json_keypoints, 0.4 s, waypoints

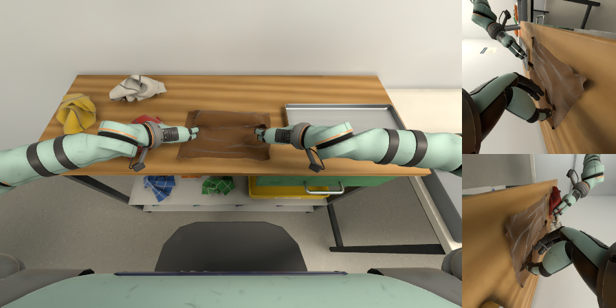R 437 -115 897, 67 3 -74, 2 100 5, 28, tips 12 19 104, 18 60 105, 3 60 105. L 442 137 898, 67 -1 -74, -5 100 -5, 28, tips 12 -19 104, 18 -60 105, 4 -60 106. Base. Head 0 55. Camera 125 0 1353, 47 0 -88, 0 -100 0
{"right": {"points": [356.4, -117.7, 986.6, 436.1, -138.6, 896.1, 437.1, -90.7, 898.7], "thumb": [12.4, 19.3, 104.1], "index": [17.8, 59.8, 105.4], "middle": [3.3, 60.0, 105.1]}, "left": {"points": [361.5, 138.4, 987.1, 440.5, 161.3, 896.5, 442.7, 113.5, 899.0], "thumb": [12.2, -19.3, 104.1], "index": [17.9, -59.9, 105.1], "middle": [3.5, -59.8, 105.5]}, "base": [0.0, 0.0, 0.000], "head": [-0.002, 0.960]}

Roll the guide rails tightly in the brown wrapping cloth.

{"right": {"points": [360.5, -117.7, 1009.3, 414.0, -138.6, 901.0, 417.7, -88.5, 904.8], "thumb": [12.4, 17.6, 104.1], "index": [17.8, 60.1, 105.4], "middle": [3.3, 60.4, 105.1]}, "left": {"points": [362.9, 146.7, 1009.7, 415.6, 169.1, 901.5, 420.7, 120.7, 905.0], "thumb": [12.3, -19.1, 104.2], "index": [17.9, -60.2, 105.1], "middle": [3.5, -60.0, 105.5]}, "base": [0.0, 0.2, 0.000], "head": [-0.004, 0.960]}
